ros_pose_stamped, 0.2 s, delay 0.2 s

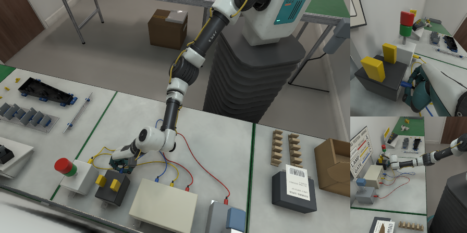R 397 -719 840, 37 -22 -90, -50 -87 0, 3, tips 18 34 107, 18 57 108, 6 45 62, -10 44 55, -23 43 50. Base. Camera 671 -561 1587, -54 12 -83, 21 98 0
pose: {position: {x: 0.3969, y: -0.7188, z: 0.8395}, orientation: {x: 0.942, y: -0.250, z: 0.214, w: 0.059}}
gripper: {position: 0.0027}
thumb: {thumb_x: 0.0181, thumb_y: 0.0337, thumb_z: 0.1067}
index: {index_x: 0.0185, index_y: 0.0574, index_z: 0.1082}
middle: {middle_x: 0.0060, middle_y: 0.0454, middle_z: 0.0621}
ring: {ring_x: -0.0101, ring_y: 0.0435, ring_z: 0.0552}
little: {little_x: -0.0225, little_y: 0.0426, little_z: 0.0500}
base: {forward: 0.0000, left: 0.0000, turn_left: 0.000}

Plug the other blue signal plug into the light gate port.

pose: {position: {x: 0.3962, y: -0.7186, z: 0.8411}, orientation: {x: 0.942, y: -0.250, z: 0.215, w: 0.059}}
gripper: {position: 0.0129}
thumb: {thumb_x: 0.0181, thumb_y: 0.0271, thumb_z: 0.1068}
index: {index_x: 0.0173, index_y: 0.0658, index_z: 0.1073}
middle: {middle_x: 0.0060, middle_y: 0.0444, middle_z: 0.0681}
ring: {ring_x: -0.0101, ring_y: 0.0415, ring_z: 0.0612}
little: {little_x: -0.0215, little_y: 0.0396, little_z: 0.0550}
base: {forward: 0.0001, left: 0.0000, turn_left: 0.000}
